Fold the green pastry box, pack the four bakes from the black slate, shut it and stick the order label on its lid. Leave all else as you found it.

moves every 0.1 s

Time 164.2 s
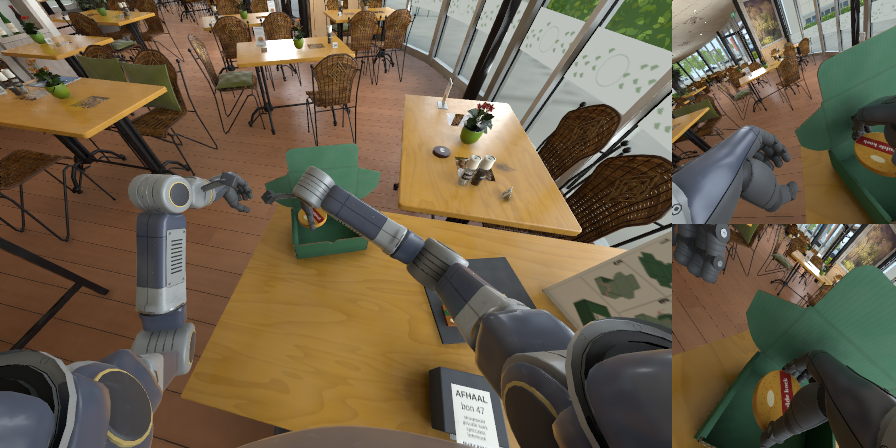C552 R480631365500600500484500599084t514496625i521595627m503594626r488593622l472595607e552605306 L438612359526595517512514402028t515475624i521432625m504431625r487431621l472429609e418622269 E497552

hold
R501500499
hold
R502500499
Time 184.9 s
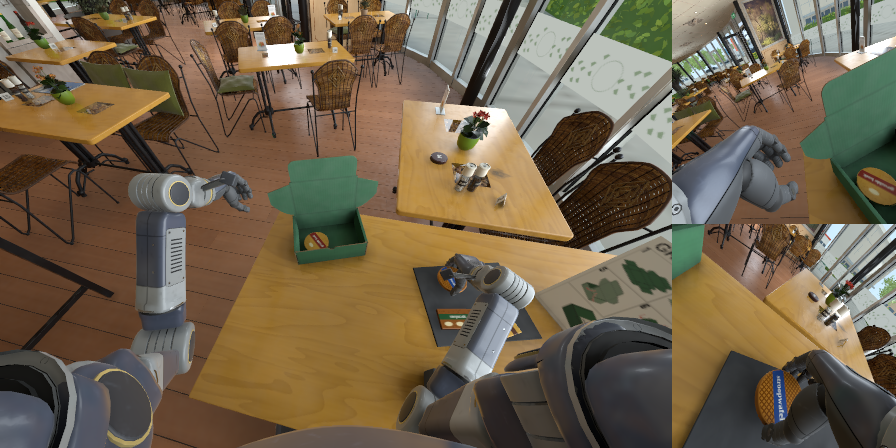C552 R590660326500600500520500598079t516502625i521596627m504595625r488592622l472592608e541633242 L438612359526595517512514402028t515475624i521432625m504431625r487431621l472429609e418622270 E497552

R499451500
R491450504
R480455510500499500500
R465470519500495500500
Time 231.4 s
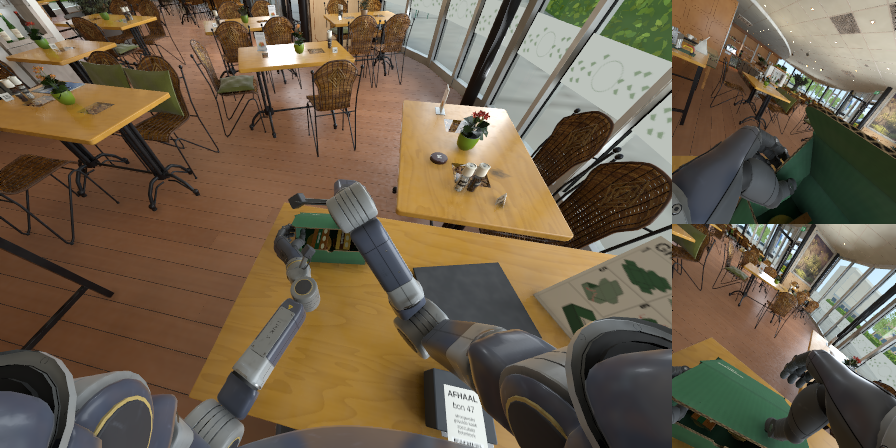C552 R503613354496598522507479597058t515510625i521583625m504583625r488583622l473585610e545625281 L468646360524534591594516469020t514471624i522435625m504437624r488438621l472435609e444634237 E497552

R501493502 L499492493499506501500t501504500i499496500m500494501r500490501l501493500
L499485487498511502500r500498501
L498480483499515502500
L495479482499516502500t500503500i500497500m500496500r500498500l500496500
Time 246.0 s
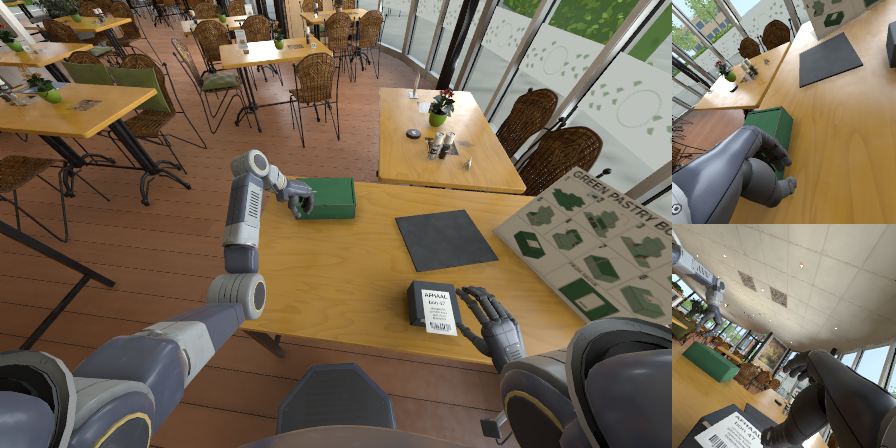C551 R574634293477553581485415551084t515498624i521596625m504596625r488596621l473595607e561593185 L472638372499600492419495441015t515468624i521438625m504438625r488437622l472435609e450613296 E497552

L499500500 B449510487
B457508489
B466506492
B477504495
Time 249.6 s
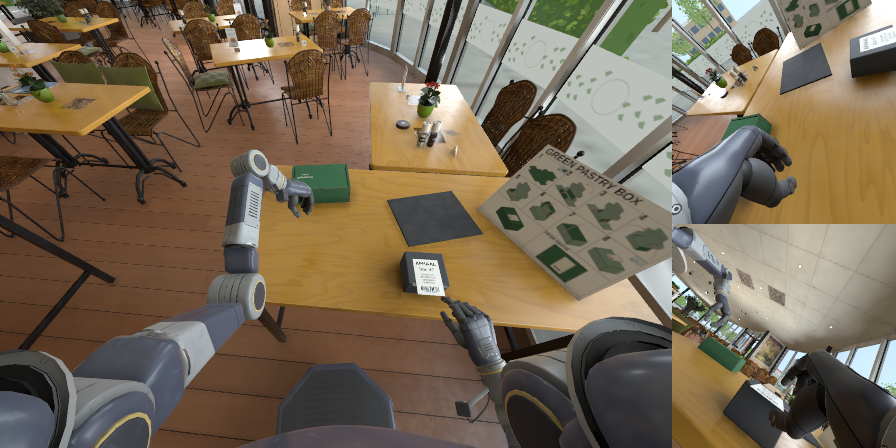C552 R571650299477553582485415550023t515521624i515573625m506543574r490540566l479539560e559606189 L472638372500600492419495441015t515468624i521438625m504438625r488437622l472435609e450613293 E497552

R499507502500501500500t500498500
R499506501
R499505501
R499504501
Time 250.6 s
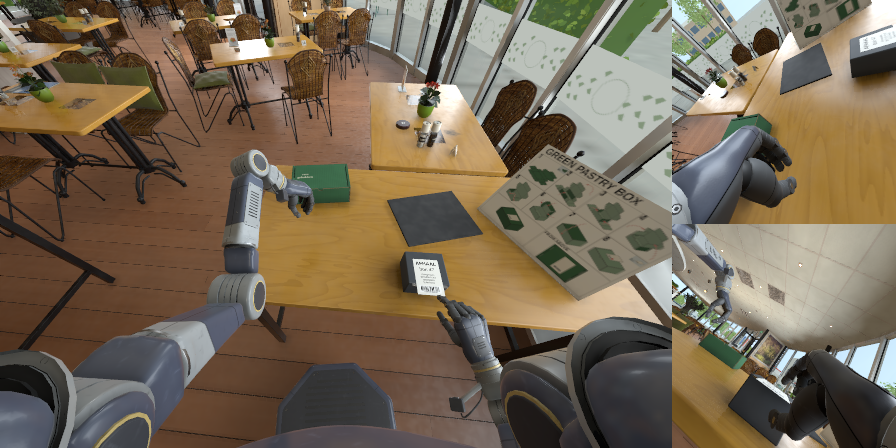C552 R571654301477553582486415551024t515520624i515575626m506543574r490540566l479539560e559608191 L472638372500600492419495441015t515468624i521438625m504438625r488437622l472435609e450613293 E497552

R499500501i500498500
R497500507t501504500i501494499r500500499l500500499
R496501513t500503501i500497500r500499500
R495501517t500504500i500496499r500500499
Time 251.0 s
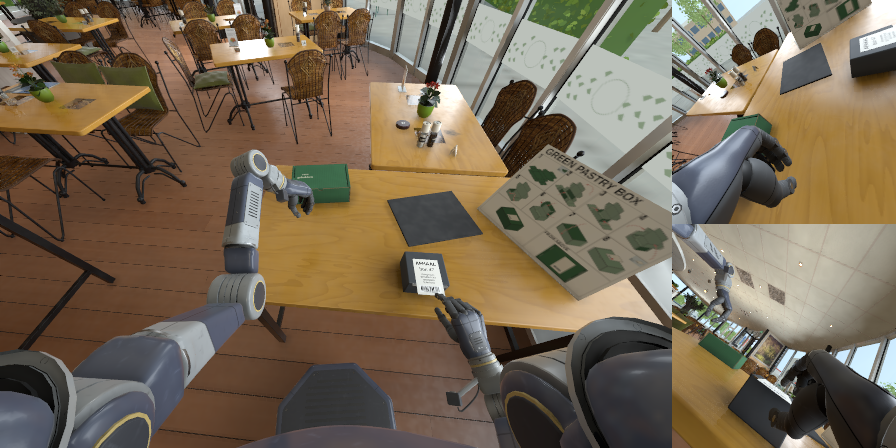C551 R570654304477553582486415551020t515522624i515571625m506543574r490540566l478539559e560610192 L472638372500600492419495441015t515468624i521438625m504438625r488437622l472435609e450613293 E497552

R495501518499500500500t500499500i500501500r500500501
R495500516t500499500i500501500l501500501
R495500513t500499500i500501500
R497500507
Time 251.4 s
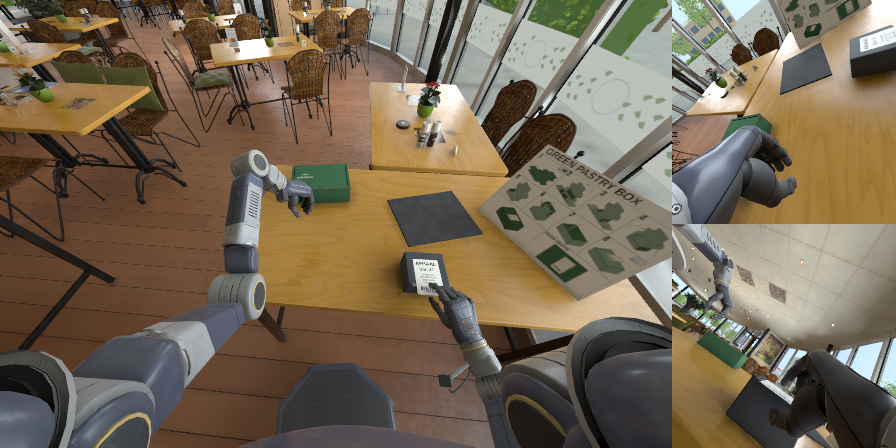C552 R568655311477553581486415551020t515522624i515571625m506543574r490540567l479539560e561613196 L472638372500600492419495441015t515468624i521438625m504438625r488437622l472435609e450613293 E497552

Rr500500499
hold
Rt500505500i500497500
hold
Ri500497500
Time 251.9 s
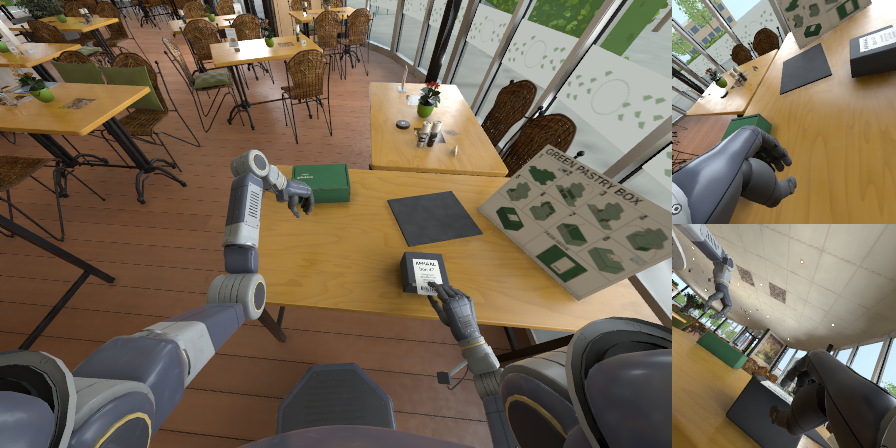C552 R568655312477553581486415551015t515526624i516569625m506543574r490540566l479539560e561614196 L472638372500600492419495441015t515468624i521438625m504438625r488437622l472435609e450613293 E497552

Rt500504500i500497500
Rt500504500i500497500
Rt500504500i500497500
Rt500504500i500497500
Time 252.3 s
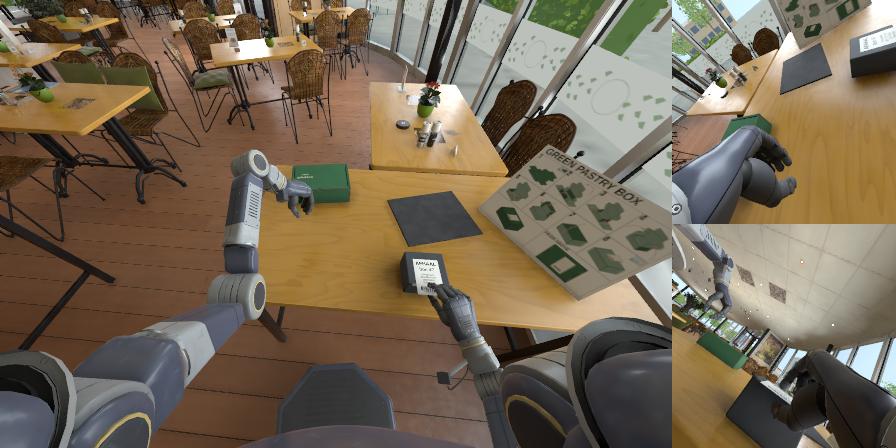C552 R568655312477553581486415551009t515531624i516566625m506543574r490540566l479539560e561614196 L472638372500600492419495441015t515468624i521438625m504438625r488437622l472435609e450613293 E497552

Rt500504500i500497500
Rt500504500i500497500
Rt500504500i500496500
Rt500504500
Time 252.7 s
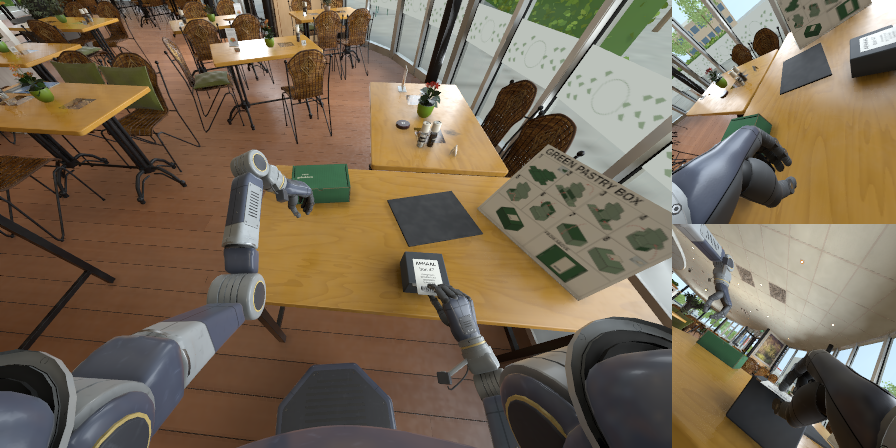C552 R568655312477553581486415551002t516536624i516562625m506543574r490540566l479539560e561614196 L472638372500600492419495441015t515468624i521438625m504438625r488437622l472435609e450613293 E497552

Rt500504500i500496500
Rt499504500i500496500
Rt499504500i500496500
Rt499504500i500496500
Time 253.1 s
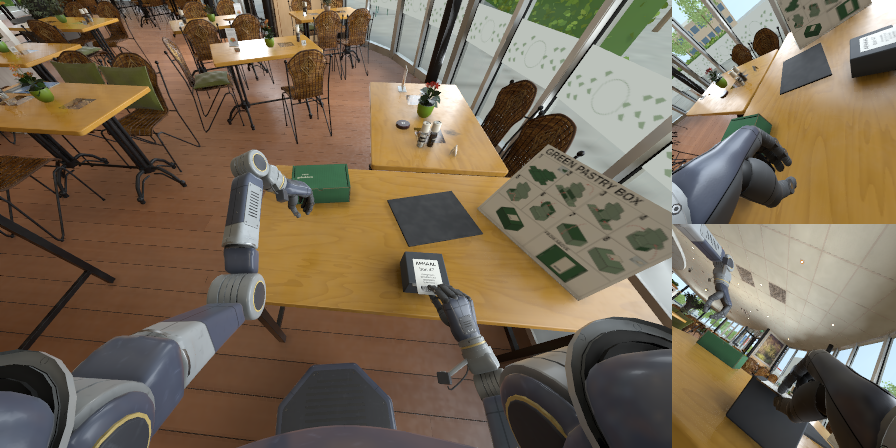C552 R568655312477553581486415551000t515540625i516558625m506543574r490540566l479539560e561614196 L472638372500600492419495441015t515468624i521438625m504438625r488437622l472435609e450613293 E497552

Rt500502499i500499499
Rt501505498i501495498m500500499r500500499l500500499
Rt502509496i502490496m500500497r500500497l500500497
Rt501510496i502489496
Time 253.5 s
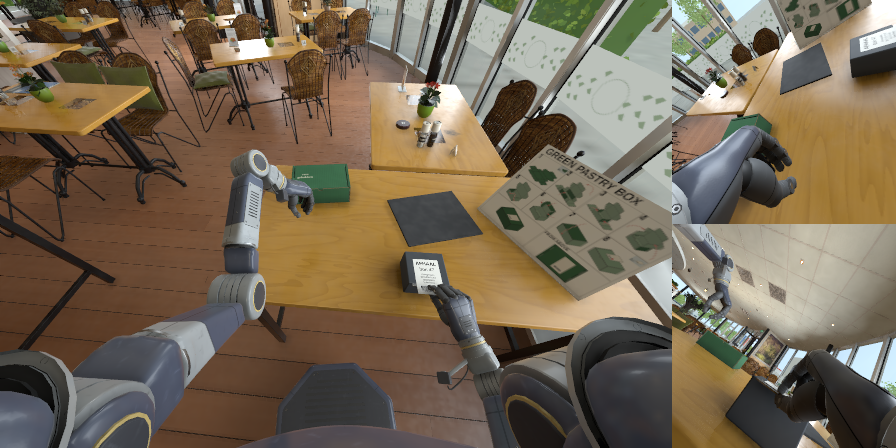C552 R568655312477553582486415551000t515543623i516557625m506544573r490540565l479539559e561614196 L472638372500600492419495441015t515468624i521438625m504438625r488437622l472435609e450613293 E497552

Rt501508497m500500497r500500497l501500497
Rm500500497r500500497l501501497
Rm500500497r500500497
Rm500500497r500500497l500500498
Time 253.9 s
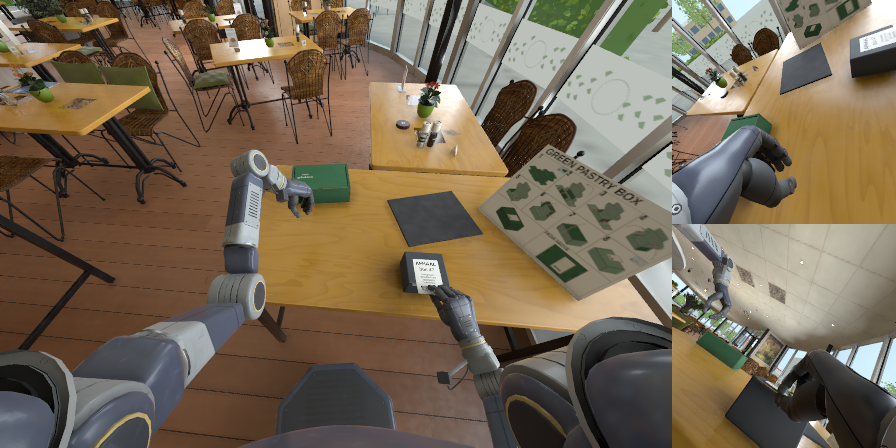C552 R568655312477553582486415551000t515544623i516557625m506544569r490540561l479540555e561614196 L472638372500600492419495441015t515468624i521438625m504438625r488437622l472435609e450613293 E497552

R499499499m500500497r500500497l500500498 L499499499
R500495500 L496499498
R500490501i502489496m500500497r500501498l500501498 L493499498500499500500
R499487502 L492500498
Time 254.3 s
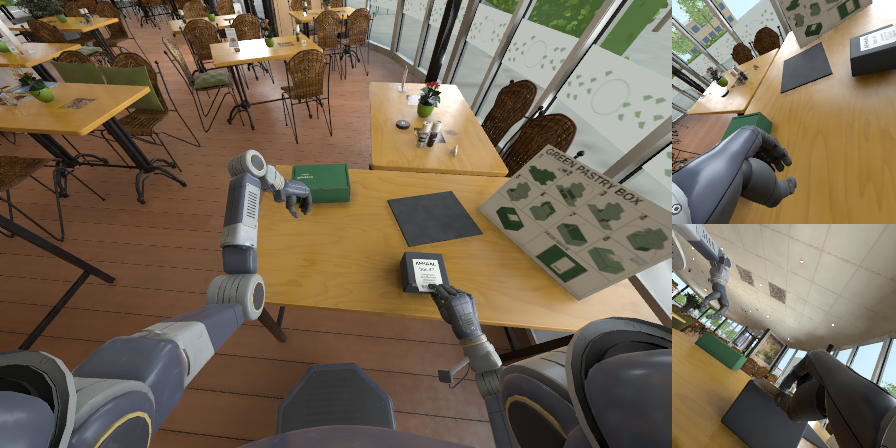C552 R568652313477554581486416552000t516544623i517555624m506544565r490540558l479540552e561613196 L470638372500600491420495441015t515468624i521438625m504438625r488437622l472435609e449613292 E497552

R499486502 L491500497500499500500
R500485503i501491497m500501498r499501499l500501499 L489499497500499500500
R500485504e501500500 L486499497500498500500
R500486505 L483499496
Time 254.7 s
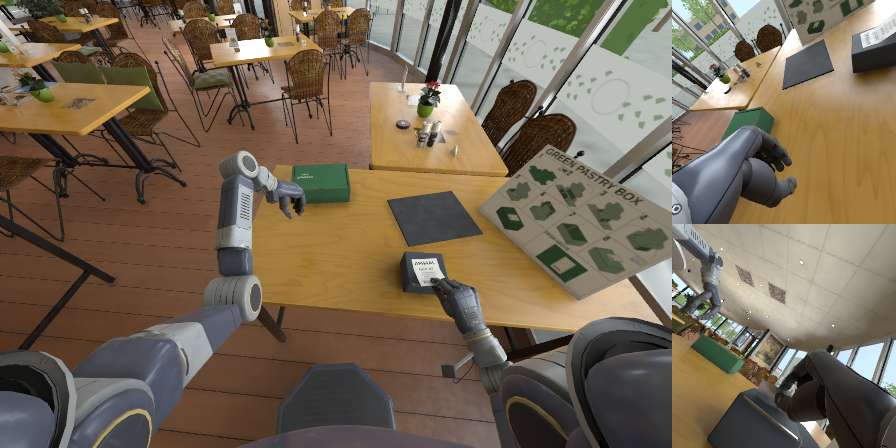C552 R568646315477553581486415551000t516544623i516554624m507545563r490541557l478541551e562612195 L465638371500600491421494439015t515468624i521438625m504438625r488437622l472435609e447614292 E497552

R500485505r500502499 L481499496500498500500
R500484504 L481499496500498500500
R500482503 L481500496500498500500
R500480503 L481500496500498500500
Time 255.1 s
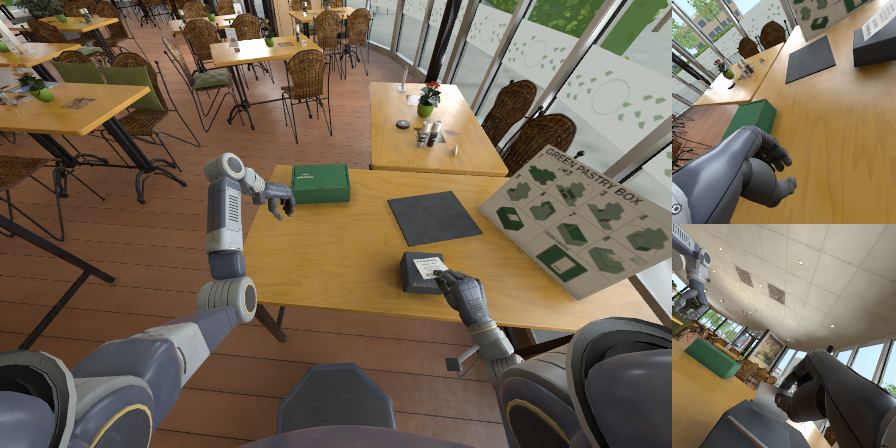C552 R568638317477554581486416552000t515544623i516555624m507545563r490543556l478541551e564611194 L457638370500600491423495436015t515468624i521438625m504438625r488437622l472435609e445615291 E497552

R500479503 L480499496500498500500
R496479503 L481499496500498500500
R491481503 L481499496500498500500
R485486504501499501500 L481499496500498500500
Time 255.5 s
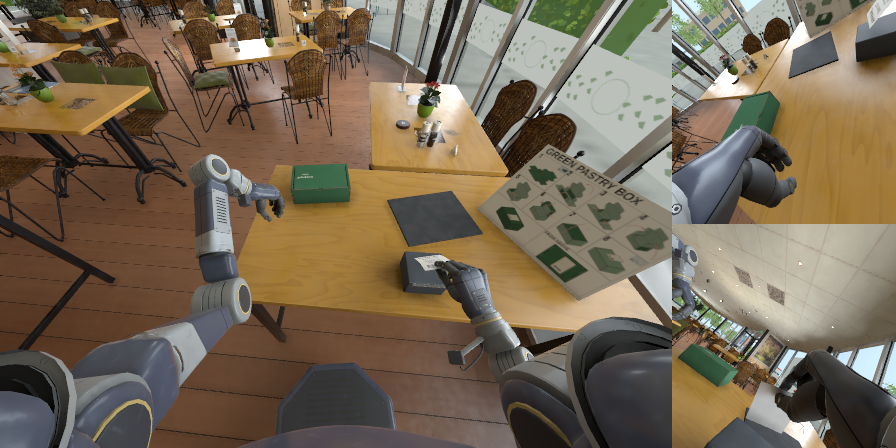C552 R566631319477554581485416552000t515544623i516555624m507545563r490543556l478541551e566608192 L449638368501600491425495434015t515468624i521438625m504438625r488437622l472435609e442616290 E497552

R477491506501498501500 L481499496500497500500
R467495508500498500500 L481500496
R459497509500497500500 L481500496500498500500
R455498510500497500500 L481499496500498500500
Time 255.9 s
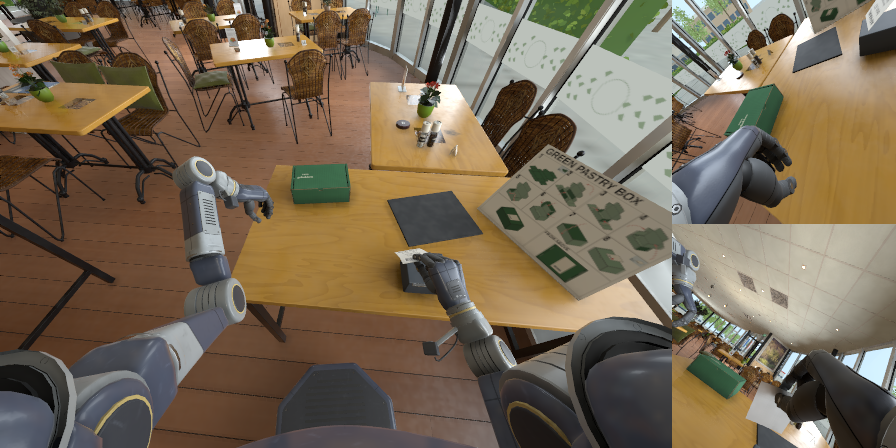C552 R550628323473553581484415551000t515544623i516555624m507545563r490543556l478541551e566610194 L440638367501600491427495431015t515468624i521438625m504438625r488437622l472435609e439616289 E497552

R454498510500497500500 L481499496500498500500
R454498510500497500500 L481499496500498500500
R455499510500497500500 L481499496500498500500
R455499510500497500500 L482499496500498500500
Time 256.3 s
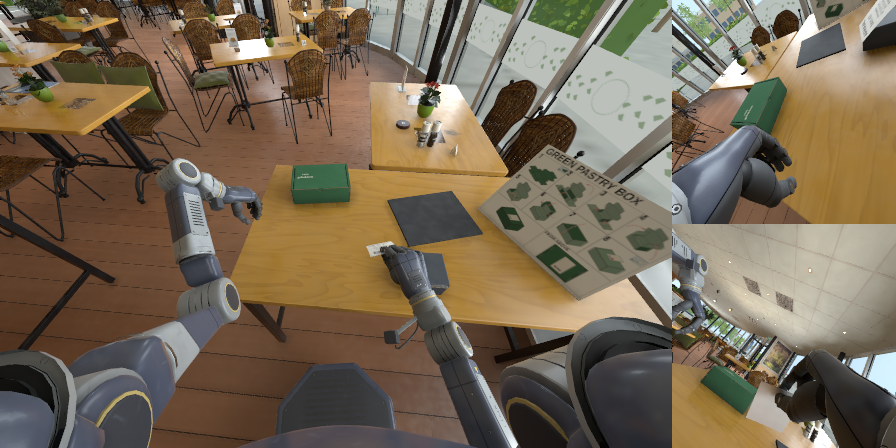C552 R529628328470553579482415550000t515544623i516555624m507545563r490543556l478541551e564615199 L431638365502600492430495429015t515468624i521438625m504438625r488437622l472435609e436616289 E497552

R454499510500496500500 L482499496500498501500
R455499510500496500500 L482499496500498501500
R455498510500497500500 L481500496500498500500
R455498510500497500500 L481500496500498500500
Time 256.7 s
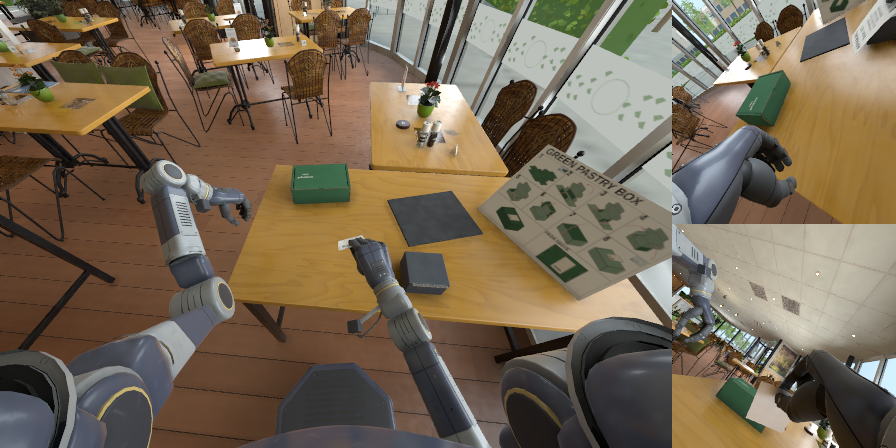C552 R508627333467553578479415549000t515544623i516555624m507545563r490543556l478541551e559622207 L423638364502600491432495427015t515468624i521438625m504438625r488437622l472435609e433615289 E497552

R455498510500497500500 L481499496500497500500
R455499510500497500500 L482499496
R455499510500497500500 L482499496500498500500
R456499510500496501500 L483499496500498500500
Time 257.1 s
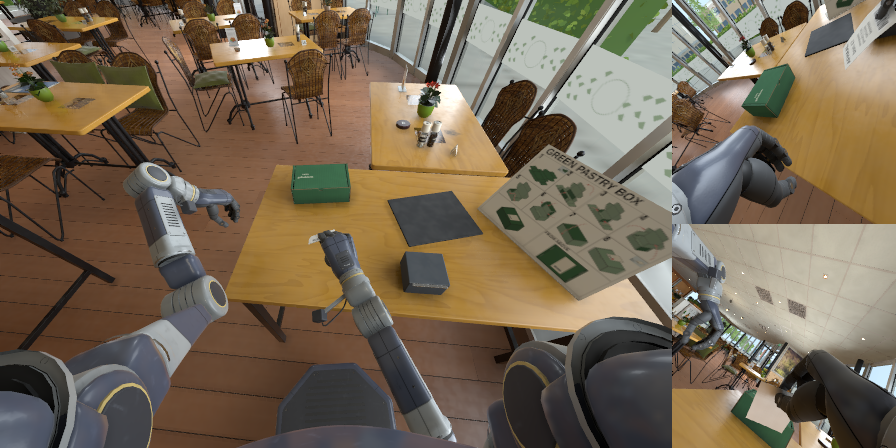C552 R490627338464554576477416548000t515544623i516555624m507545563r490543556l478541551e548627216 L416638363502600491434495425015t515468624i521438625m504438625r488437622l472435609e430614289 E497552

R457499510500497501500 L483499496501498500500
R458499509500497500500 L483499497501498500500
R458499509501497500500 L483499497500498500500
R457499510501497501500 L485499496500498501500
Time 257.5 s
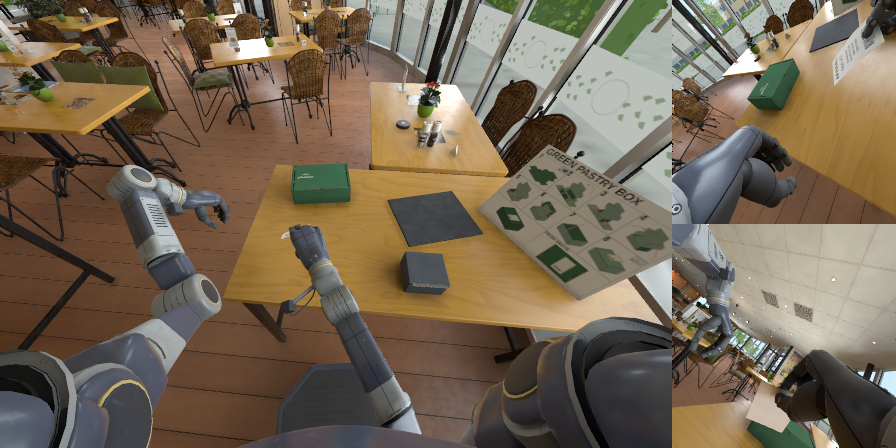C552 R468627343460554574474416547000t515544623i516554624m507545563r490543556l478541551e535628224 L407638361503600492437495423015t515468624i521438625m504438625r488437622l472435609e427613289 E497552

R456498511500497502500 L486498496500498501500
R455497510500497501500 L488498497500498500500
R455497510501497501500 L490499497
R457497510501497502500 L492499498500499500500
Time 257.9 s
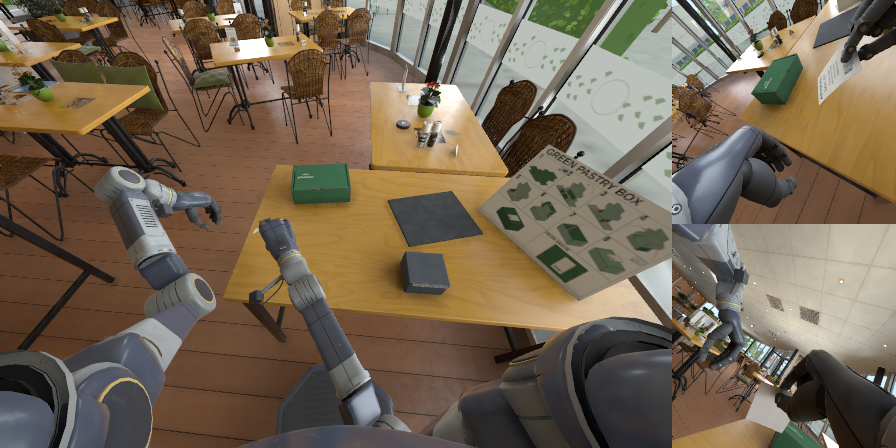C552 R448627348457554573472416546000t515544623i516554624m507545563r490543556l478541551e519625232 L402638360503600492439495421015t515468624i521438625m504438625r488437622l472435609e424612289 E497552

R459497510500497501500 L494499498
R466496508500497501500 L495499498
R476497506 L496499498500499500500
R487498503 L498498498
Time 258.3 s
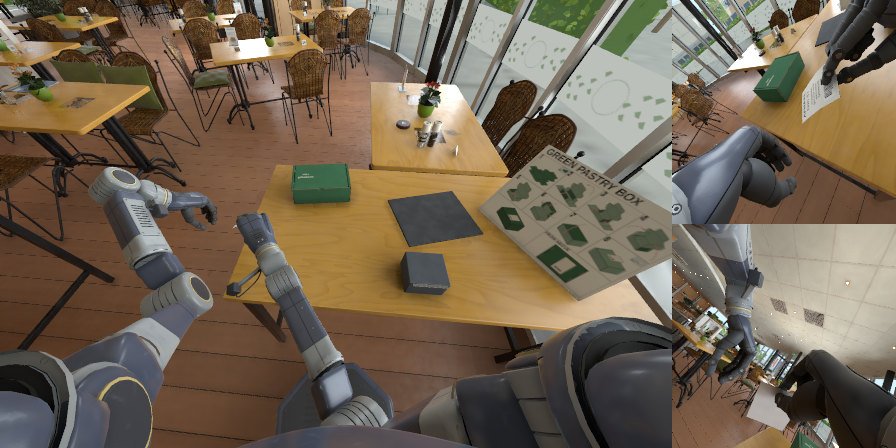C552 R435626352454554571471416545000t515544623i516554624m507545563r490543556l478541551e508619238 L399638360503600492440495420015t515468624i521438625m504438625r488437622l472435609e423611289 E497552

hold
hold
hold
hold
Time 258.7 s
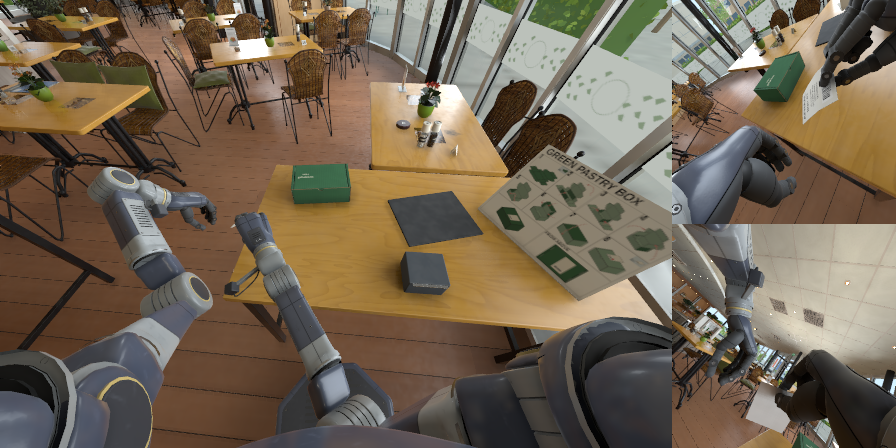C552 R434626352454553571471415545000t515544623i516554624m507545563r490543556l478541551e507618239 L399637360503600492440495420015t515468624i521438625m504438625r488437622l472435609e423611289 E497552

R501499499
L502499500
R502498499 L503498500
hold
hold
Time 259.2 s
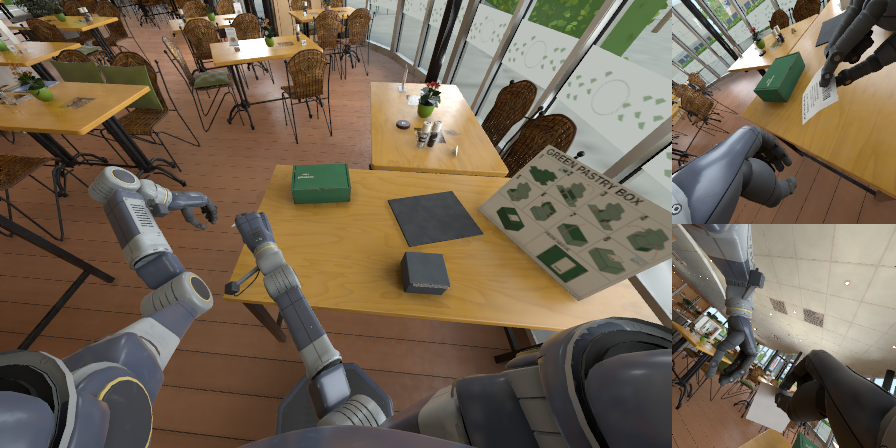C552 R434625352454553571471415545000t515544623i516554624m507545563r490543556l478541551e507618239 L399637360503600492440495420015t515468624i521438625m504438625r488437622l472435609e423611289 E497552

hold
hold
B503498499
B511494496
R503499500 B520489493
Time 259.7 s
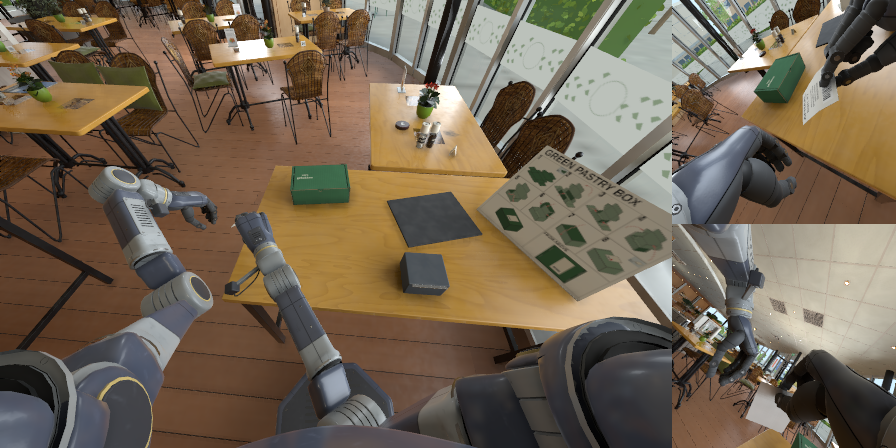C551 R435625352454553571471415545000t515544623i516554624m507545563r490543556l478541551e508618240 L400637361503600492440496420015t515468624i521438625m504438625r488437622l472435609e424611291 E497552

B529484490
B537480488
L502500501 B544476486
B548473484
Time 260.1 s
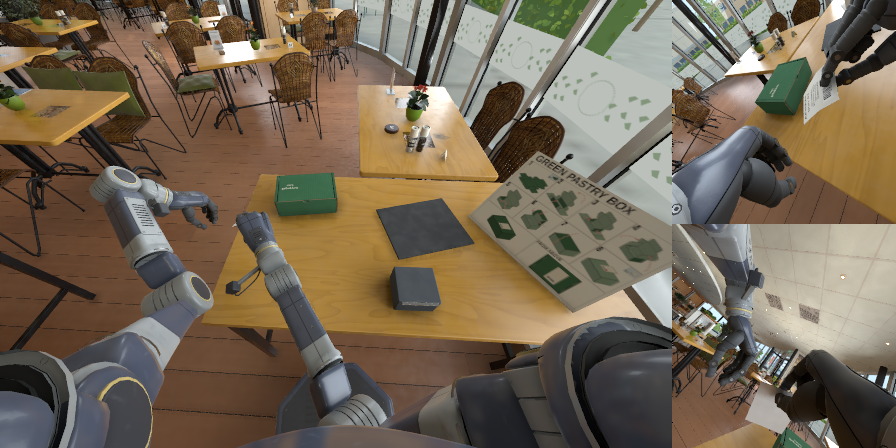C551 R435625352454553571471415545000t515544623i516554624m507545563r490543556l478541551e508618239 L400637361503600492440495420015t515468624i521438625m504438625r488437622l472435609e423611290 E497552

B551471482
B552471482
B552471482
R500499498 B551471482
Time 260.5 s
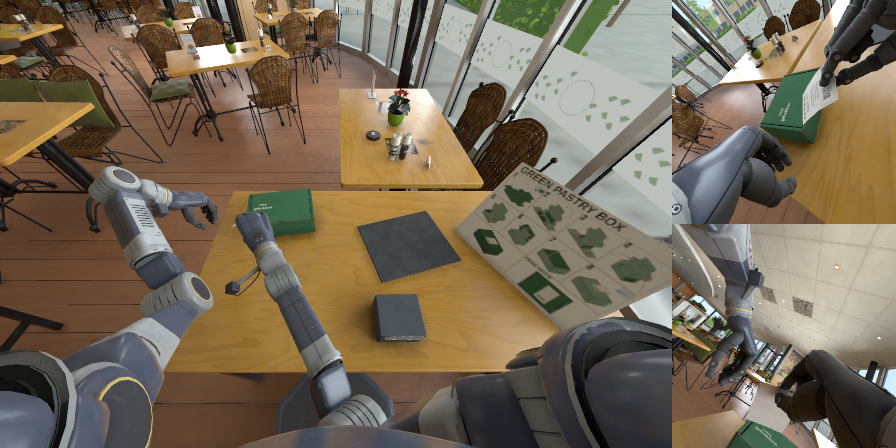C552 R435625352454553571471415545000t515544623i516554624m507545563r490543556l478541551e507618238 L399637360503600492440495420015t515468624i521438625m504438625r488437622l472435609e423611289 E497552

B548473484
Rt501506498 B542476486
B536480487
B528485490
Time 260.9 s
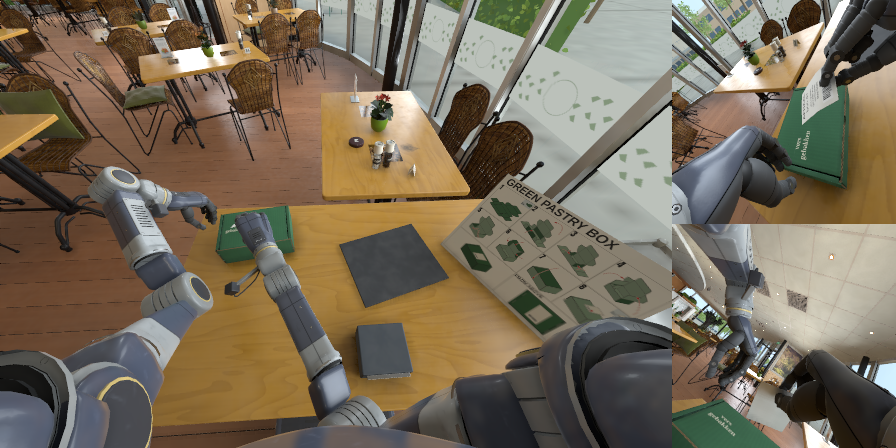C552 R434626351454553571471415545000t515544623i516554624m507545563r490543556l478541551e508618239 L399638359503600492440495420015t515468624i521438625m504438625r488437622l472435609e424611290 E497552

B520490493
B510494497
hold
hold
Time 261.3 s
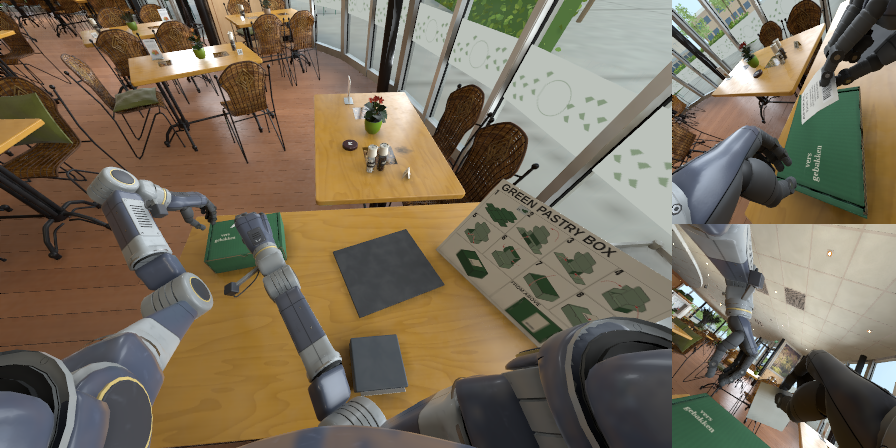C552 R434625351454553571471415545000t515543623i516554624m507545563r490543556l478541551e507618237 L399637359503600492440495420015t515468624i521438625m504438625r488437622l472435609e423611288 E497552

hold
hold
hold
hold
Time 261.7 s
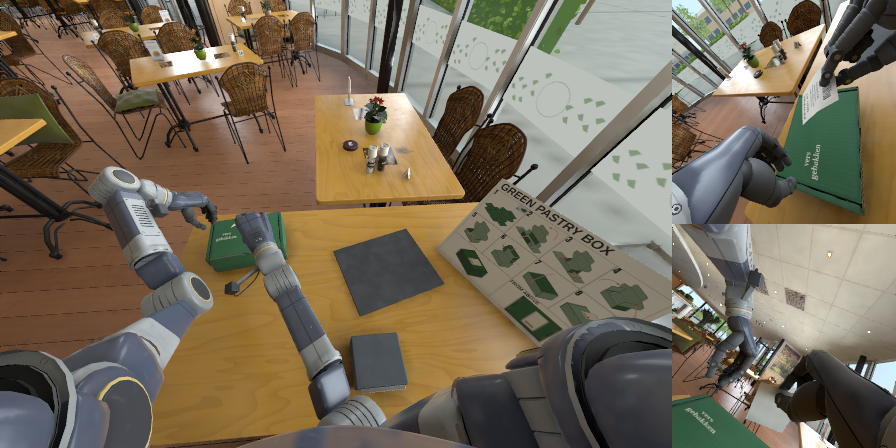C552 R434625352454553571471415545000t515543623i516554624m507545563r490543556l478541551e507618239 L399637360503600492440495420015t515468624i521438625m504438625r488437622l472435609e423611289 E497552

hold
hold
hold
hold
